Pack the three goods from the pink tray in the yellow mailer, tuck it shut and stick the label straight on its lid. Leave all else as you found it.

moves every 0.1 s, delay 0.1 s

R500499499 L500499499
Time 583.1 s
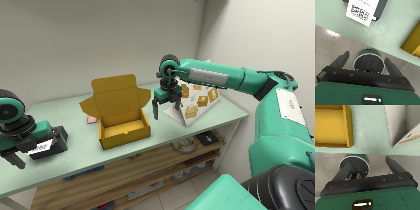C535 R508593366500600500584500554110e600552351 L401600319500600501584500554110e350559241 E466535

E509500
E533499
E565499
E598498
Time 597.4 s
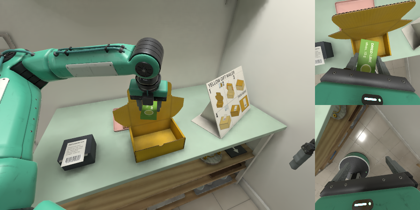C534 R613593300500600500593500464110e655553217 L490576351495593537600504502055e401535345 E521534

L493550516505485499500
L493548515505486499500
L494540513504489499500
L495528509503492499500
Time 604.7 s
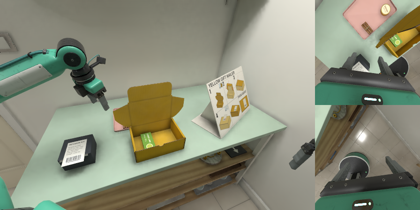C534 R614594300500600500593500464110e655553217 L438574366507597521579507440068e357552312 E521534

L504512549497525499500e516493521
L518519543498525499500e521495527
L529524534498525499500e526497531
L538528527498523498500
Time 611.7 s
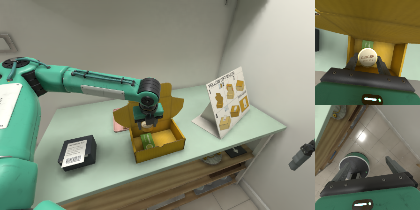C534 R613595300500600500593500464110e655553217 L486602359491595529596501528056e399537345 E521534

L499505500501498500500e502502502
Le501501501
L499499499
hold
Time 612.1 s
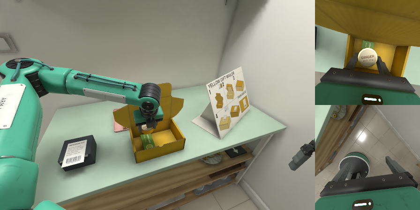C534 R613594300500600500593500464110e655553217 L486605360490595530595500531056e400537345 E521534

L499503500
L499511501
L499522501
L499531500
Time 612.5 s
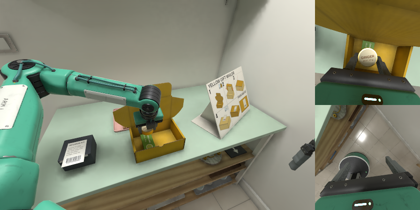C534 R613594300500600500593500464110e655553217 L486610361490595529595500531056e400540346 E521534

L499533500
L499529499
L499521499e503508503
L499515499
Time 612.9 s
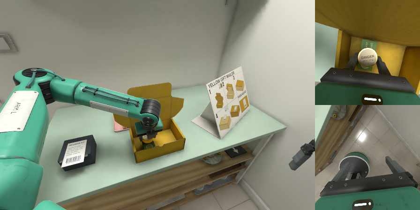C534 R613594300500600500593500464110e655553217 L486622361490595529595500531056e401545348 E521534

L500509499
hold
L499500499
hold
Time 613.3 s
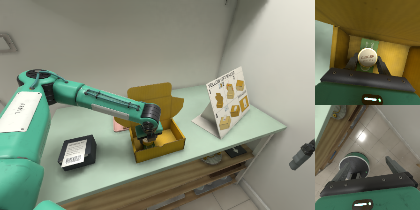C534 R613594300500600500593500464110e655553217 L486626361490595530595500531056e402547348 E521534

hold
L500499499500500500513
hold
hold
hold
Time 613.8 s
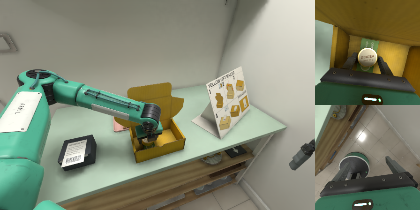C534 R613594300500600500593500464110e655553217 L486626361490595529595500531069e402547348 E521534

L499494500
L499483500
L499469499
L499456499e494480494
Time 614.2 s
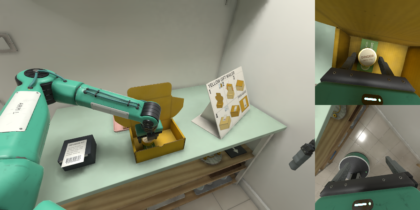C534 R613594300500600500593500464110e655553217 L486621361490595529595500531069e401544347 E521534

L493454496499505501500e488477490
L484460491496513503500
L474467485494520505500
L466470481493526505500
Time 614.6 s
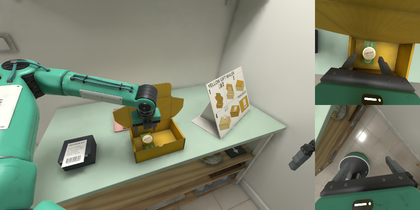C534 R613594300500600500593500464110e655553217 L483604359491596528598503522069e395537343 E521534

L462470478493530506500
L462470478493531506500
L463472479492531505500
L464473482492532504500e466506470
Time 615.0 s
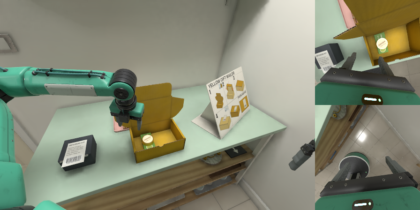C534 R614594300500600500593500464110e655553217 L467591350494597522597511478069e378537332 E521534

L465475488493532503500
L467478495494531503500
L470482504494531503500
L473485513494532503500
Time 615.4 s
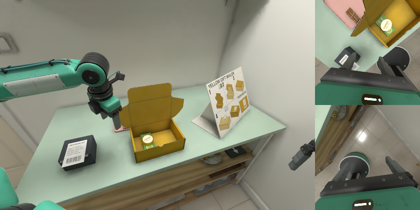C534 R614595300500600500593500464110e655554217 L452580345497599514574511434069e364542320 E521534

L475488521494532502500
L477492529494532502500
L480496536494532501500
L484500541495532500500e507496508
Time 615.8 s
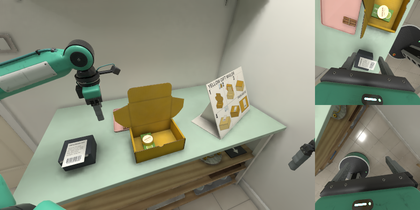C534 R614595300500600500593500464110e655554217 L441575354499600506534506406069e360546315 E521534

L488505542496532499500
L493509540497532498500
L498515537497531497500
L502520533496531497500
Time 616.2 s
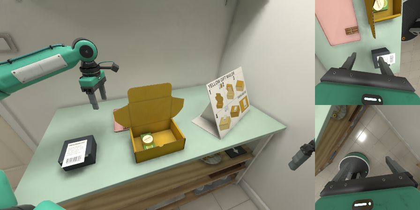C534 R614595300500600500593499464110e655554217 L436578375502600497480497402069e364546321 E521534

L507525528496532497500
L512530525497532496500e519500520
L516535521497532495500
L520540517497532495500
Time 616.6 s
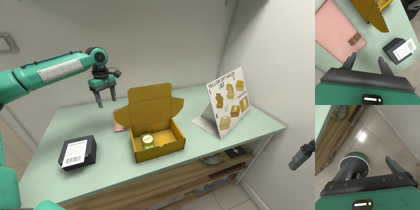C534 R614595300500600500593499464110e655553217 L439588386503599489441493419069e370546327 E521534

L522542515498531494500
L522541514498530493500
L519535511498525494500
L513524508499517496500
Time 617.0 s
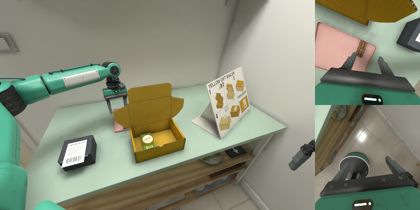C534 R614595300500600500593499464110e655553217 L448606393505598482410497456069e379551336 E521534

L507513504500510497500e510501507
Le504500503
L501499499
hold
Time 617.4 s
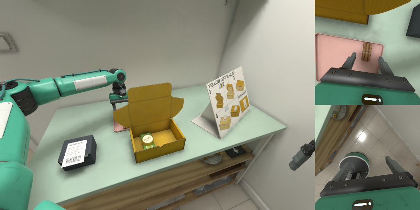C534 R613595300500600500593500464110e655553216 L451613395506598480404500472069e383553339 E521534

hold
hold
hold
L501498499
hold
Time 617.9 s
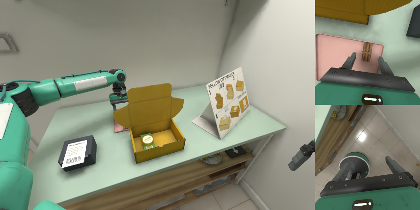C534 R613595300500600500593500464110e655554217 L452614395506598480404500472069e383554339 E521534

hold
hold
Re500505503 L500506497e501509500
L500514495500499500500e500509500
L500520495e501508501
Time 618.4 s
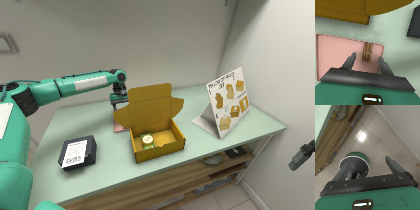C534 R613594300500600500593500464110e655553217 L452614395506598480404500472069e383554339 E521534

L501521495500498500500
L500523496
L499521498
L500517499
